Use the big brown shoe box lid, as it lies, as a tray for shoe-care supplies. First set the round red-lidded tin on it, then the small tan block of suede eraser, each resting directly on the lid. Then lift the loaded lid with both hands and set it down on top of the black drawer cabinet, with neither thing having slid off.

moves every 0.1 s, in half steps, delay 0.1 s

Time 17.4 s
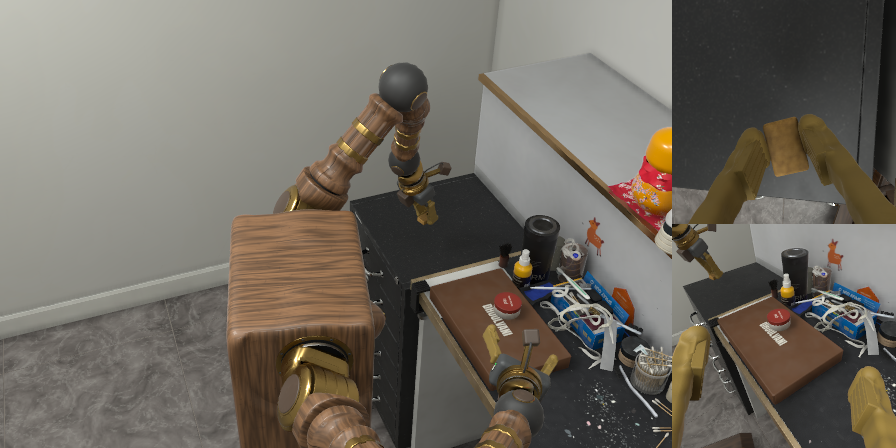C538 R574752477522532592589532467100e515711368 L551795623532592523556501417024e522678575

L534492410498546499500
L534494410498546499500
L535496408500546500500
L535498408499546502500
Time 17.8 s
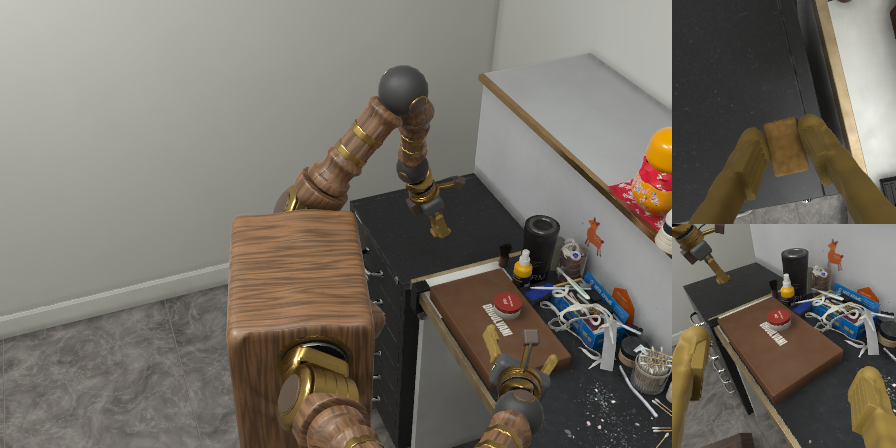C538 R574752477522532592589532467100e515711368 L558793608537592513531501405024e521675567

L535498408497546500500e515508471
L534500410498546499500
L532504409498546499500
L533506407498546499500
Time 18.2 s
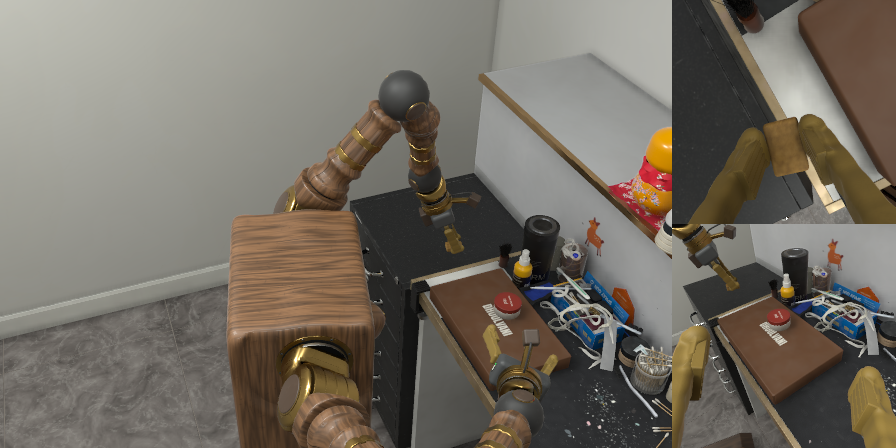C538 R574752477522532592589532467100e515711368 L564793592539592502504501400024e521674560

L533506407498546499500
L532506411500546500500
L531506416500542500500e531524474
L525506429498536499500e531526477
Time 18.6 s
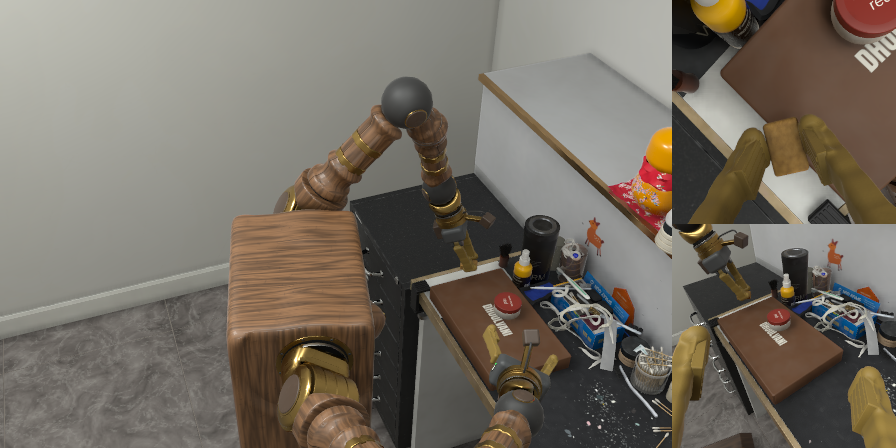C538 R574752477522532592589532467100e515711368 L571793576538592491476501403024e522675555

L518504446498526499500
L508502467498518499500
hold
L497502495
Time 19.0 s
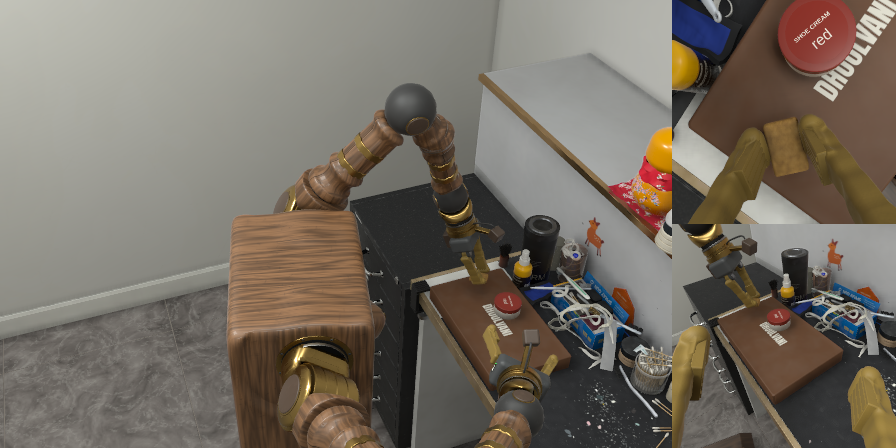C538 R574752477522532592589532467100e515711368 L574794567536592485462500408024e524676551

hold
hold
L497500500
hold
hold
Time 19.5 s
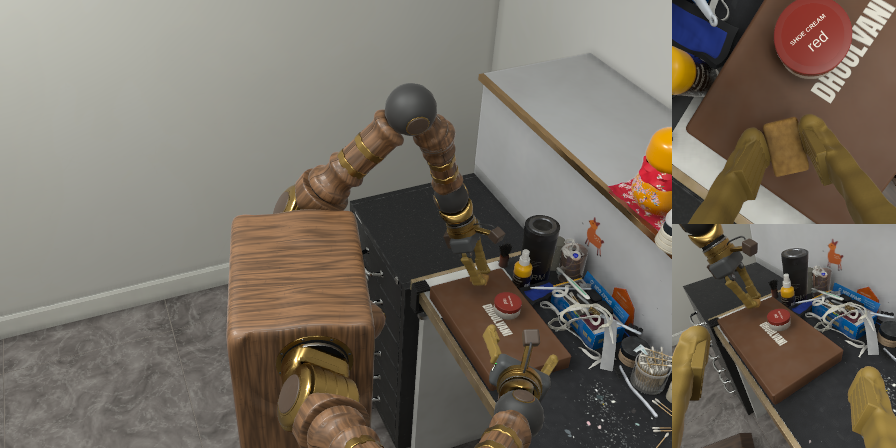C538 R574752477522532592589532467100e515711368 L575794567536592485461500408024e524676551

L496508499
L496518499
L496534499
L494544500
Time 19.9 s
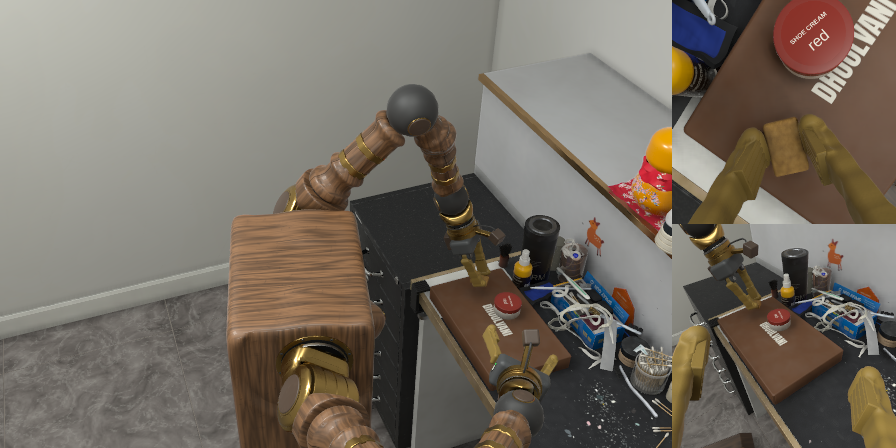C538 R574752477522532592589532467100e515711368 L575796567536592485461500408024e525677552

L494542500
L494532500
hold
L494508498
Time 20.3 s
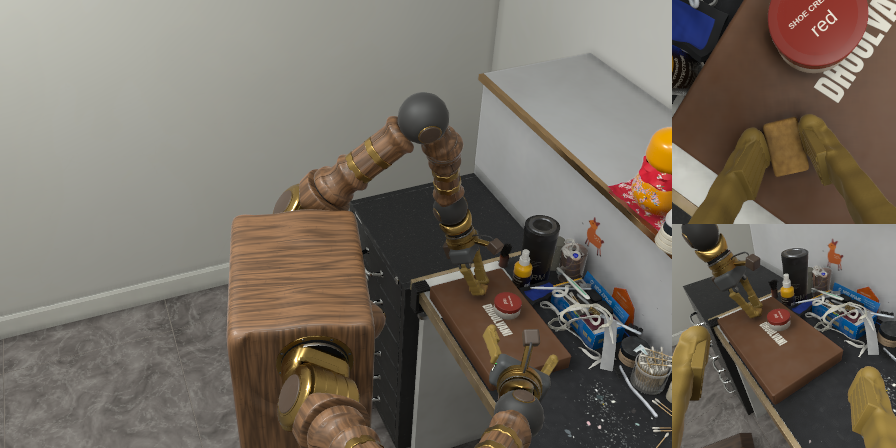C538 R574752477522532592589532467100e515711368 L575802567536592485461500408024e530682553

hold
hold
hold
R499504504500496497495 L494502498499500502517
R501510511500490494481 L494500498
